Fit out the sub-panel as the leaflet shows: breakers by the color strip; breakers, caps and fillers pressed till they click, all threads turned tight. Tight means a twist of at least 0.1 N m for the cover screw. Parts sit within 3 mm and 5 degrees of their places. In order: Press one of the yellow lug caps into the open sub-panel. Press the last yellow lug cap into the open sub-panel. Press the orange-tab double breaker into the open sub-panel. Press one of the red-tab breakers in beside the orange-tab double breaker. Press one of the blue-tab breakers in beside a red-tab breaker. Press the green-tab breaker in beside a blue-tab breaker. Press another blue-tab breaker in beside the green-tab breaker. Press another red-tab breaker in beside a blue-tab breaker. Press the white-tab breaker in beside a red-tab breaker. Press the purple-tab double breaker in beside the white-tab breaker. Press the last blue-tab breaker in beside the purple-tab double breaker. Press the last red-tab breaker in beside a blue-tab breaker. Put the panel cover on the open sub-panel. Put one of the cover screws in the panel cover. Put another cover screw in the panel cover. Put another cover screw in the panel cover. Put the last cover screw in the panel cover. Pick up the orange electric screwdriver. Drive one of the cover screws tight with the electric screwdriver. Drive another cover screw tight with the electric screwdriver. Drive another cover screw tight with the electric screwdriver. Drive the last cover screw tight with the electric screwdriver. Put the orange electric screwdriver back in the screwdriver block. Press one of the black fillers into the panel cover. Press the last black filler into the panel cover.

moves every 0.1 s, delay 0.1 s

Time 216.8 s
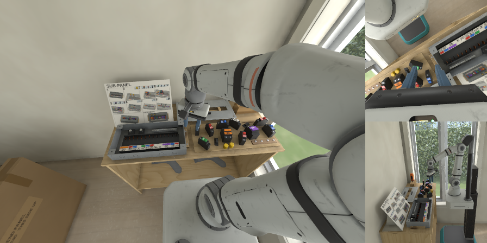C549 R513608338499600500408499540042e538516255 E495549

R562519511500515499500
R560524511501515499500
R558530511500514499500
R553537510500513498500
R547544510500512498500
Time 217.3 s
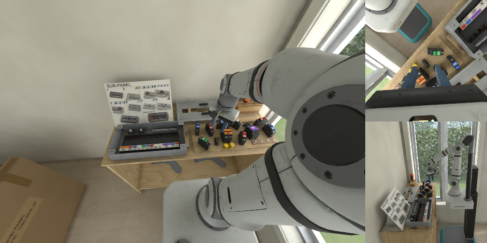C549 R545619344499600500422499563042e533515263 E495549

R538551508500509499500
R530555506500507499500
R520553504501505499500
R511546502501503499500
R505533500
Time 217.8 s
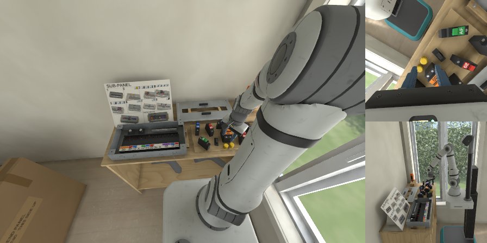C549 R563645347499600499433500574042e541517288 E495549

R502521500
R500510500
hold
hold
hold
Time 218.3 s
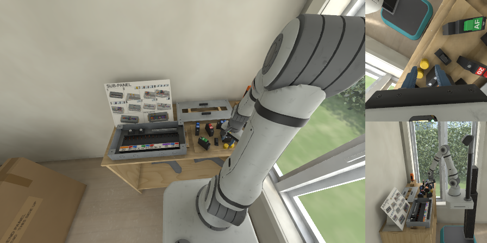C549 R565655347500600500434500575042e545519298 E495549

R502503500
R504508501500500500495
R505514501
R506519501
R504521500
R502520500
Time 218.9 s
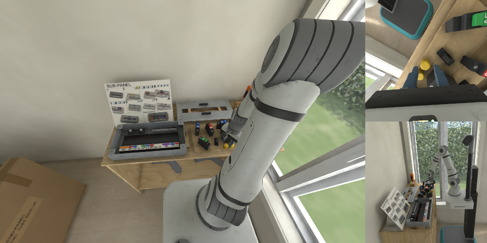C549 R567661348500600500434500575037e548522303 E495549

R500516500
R500511500
R500505500
R500502500
hold
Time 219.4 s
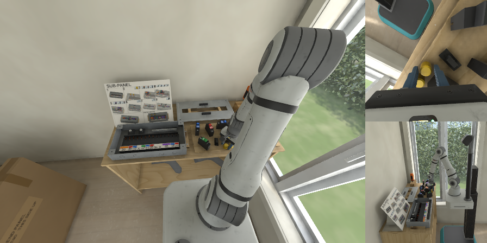C549 R567668348500600500434500575037e551525310 E495549

R500500500500500500478
hold
hold
hold
hold
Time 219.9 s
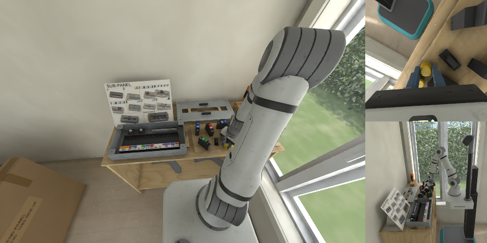C549 R567668348500600500434500575027e551525310 E495549

hold
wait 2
R500493500
R500484500
R499471500
R496460501
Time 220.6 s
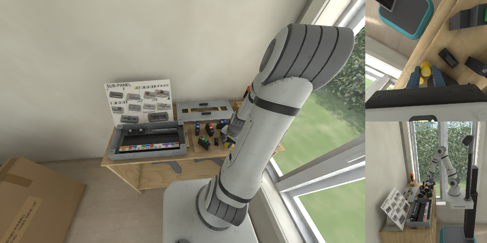C549 R567664348500600500434500575027e550524307 E495549

R481454503500498500500
R463457506499496500500
R447470509499494500500
R439484512500493501500
R436494512500493501500
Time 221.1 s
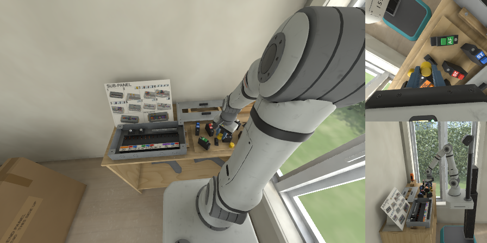C549 R550644351501600500429501571027e538517289 E495549

R434498512500493501500
R433500512500493501500
R433501513500493501500
R434501512500493501500
R434501512500492501500
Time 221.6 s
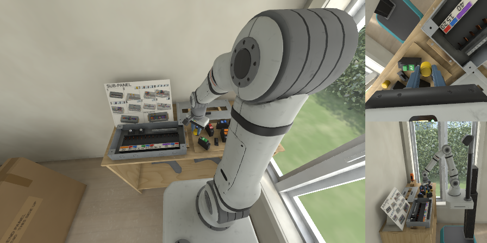C549 R515643358501600500421501561027e530517292 E495549

R433501512500492501500
R433501513500493501500
R433501513500493501500
R433501513500493501500
R433501513500493501500
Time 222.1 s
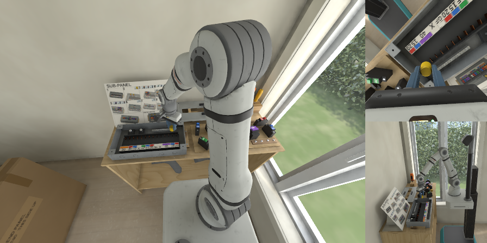C549 R480643364501600500414501550027e517522302 E495549

R433502513500493501500
R432502513500493501500
R432501513500493501500
R432501512500493501500
R433503512500493501500
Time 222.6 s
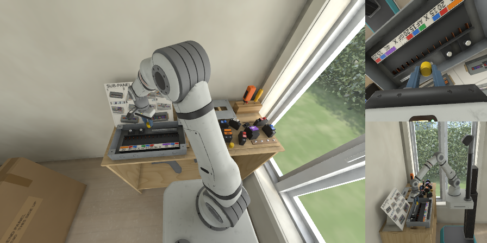C549 R445642371500600500408501539027e499531311 E495549

R434508513500493500500
R436514512500493500500
R448524510500494501500
R464531507500496501500
R481528504
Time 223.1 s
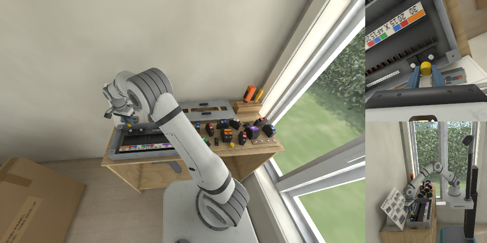C549 R415649376501600499404501528027e479548320 E495549

R492521502501499501500
R498510500
hold
hold
R501501500
R501501500
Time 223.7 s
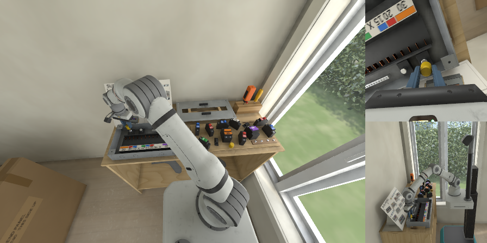C549 R411657377500600500404500527027e474555322 E495549

R501504499
R501509497
R502512497
R502513497
R501513499
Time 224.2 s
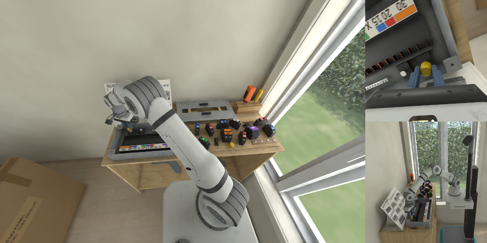C549 R412660376500600500404500527027e473555322 E495549

R500513499
R500512500
R500511500
R500509500
R500509500
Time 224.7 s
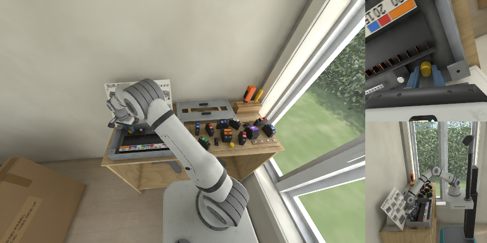C549 R412666376500600500404500527027e472558324 E495549

hold
R500509500
hold
hold
R500505500499500499510
R500501500499500499511
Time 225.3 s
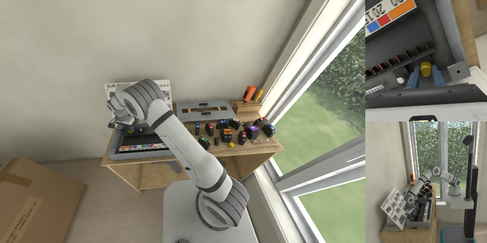C549 R411666376500600500404499527027e471558324 E495549

R500500500
R501496500
hold
R500498500
R500493500
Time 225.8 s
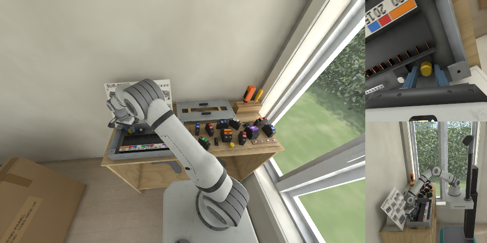C549 R412666376500600500404500527038e472558324 E495549

R500485500
R503471500
R509460499500500500504
R528460495500499500500
R548469492500498500500
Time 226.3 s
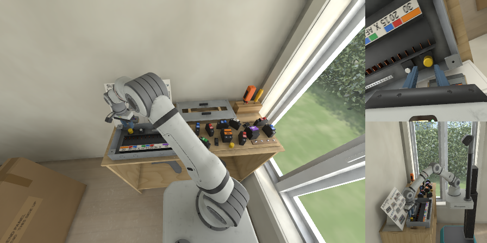C549 R415653375500600500404500527039e475552321 E495549

R562482490500498500500
R566492489500498500500
R567498489499497499500
R568500489499497499500
R568500489500498500500
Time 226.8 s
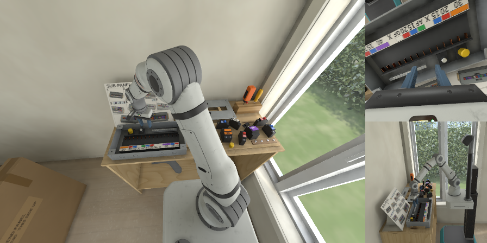C549 R447646370500600500402500522042e495534313 E495549

R568500488500498500500
R567500489500497499500
R567500490500497499500
R567500489500498499500
R567500489500498499500
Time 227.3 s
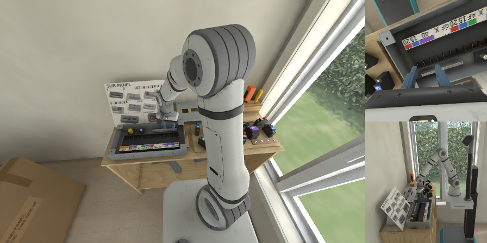C549 R486646364499600500402499518042e517522303 E495549

R567500489500497499500
R567500490499497499500
R567500490499498499500
R567500490500498499500
R567500489500497500500
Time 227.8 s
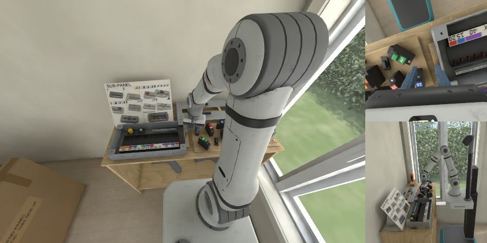C549 R518646359500600500401500514042e528519297 E495549

R567500489
R567500490500498499500
R567500491500497498500
R567502491500497499500
R566505491500498499500
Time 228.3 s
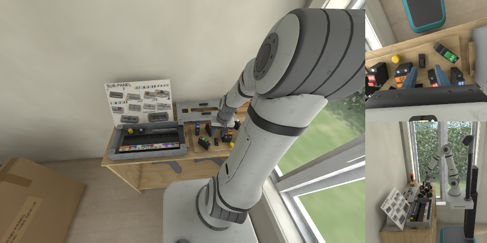C549 R553646353499600500400499509042e538517292 E495549

R556513492500498499500
R543521494
R525522497499499499500
R511518500
R503510501
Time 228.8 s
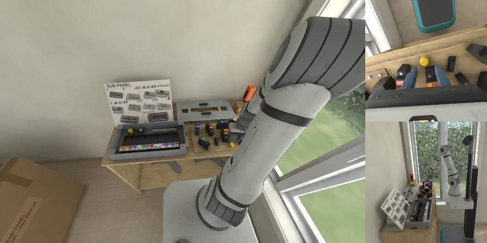C549 R576655349499600499400499506042e550521300 E495549

hold
hold
hold
R501504500500500500495
R501509500
R501514501
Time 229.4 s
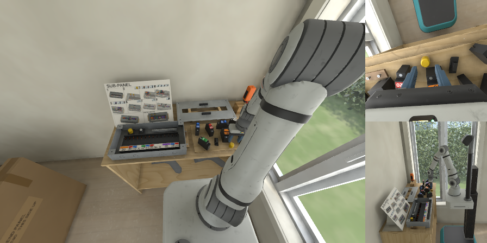C549 R576656349500600500400500506042e551522302 E495549

R501518501
R501520500
R501519500
R500515500
R500511500
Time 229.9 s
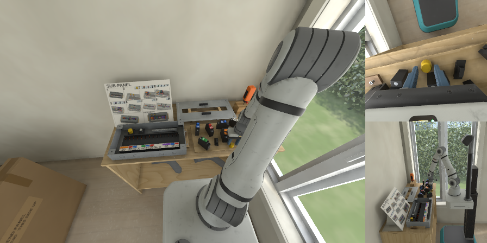C549 R577666349500600499400500506037e555525309 E495549

R500506500
hold
hold
R500499500501500500478
hold
